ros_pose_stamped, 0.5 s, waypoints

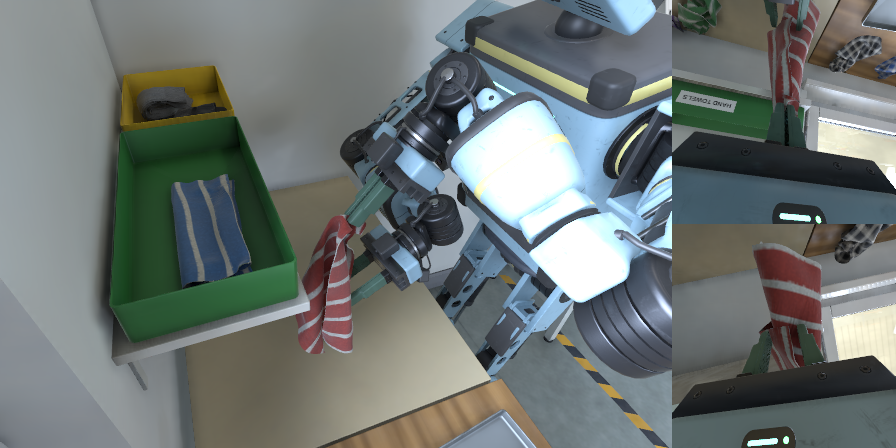R 479 103 1014, 92 13 -38, -14 99 1, 37. L 479 125 1196, 64 0 -77, 0 100 0, 2. Base. Camera 669 521 1553, -29 -71 -65, -93 36 1
right_pose: {position: {x: 0.4787, y: 0.1032, z: 1.0141}, orientation: {x: -0.056, y: 0.828, z: 0.043, w: 0.556}}
right_gripper: {position: 0.0368}
left_pose: {position: {x: 0.4785, y: 0.1251, z: 1.1959}, orientation: {x: 0.001, y: 0.940, z: -0.002, w: 0.340}}
left_gripper: {position: 0.0022}
base: {forward: 0.0000, left: 0.0000, turn_left: 0.000}

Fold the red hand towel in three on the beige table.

right_pose: {position: {x: 0.4844, y: 0.1078, z: 1.0117}, orientation: {x: -0.055, y: 0.828, z: 0.043, w: 0.556}}
right_gripper: {position: 0.0238}
left_pose: {position: {x: 0.4785, y: 0.1251, z: 1.1960}, orientation: {x: 0.001, y: 0.940, z: -0.001, w: 0.340}}
left_gripper: {position: 0.0000}
base: {forward: 0.0000, left: -0.0002, turn_left: 0.000}
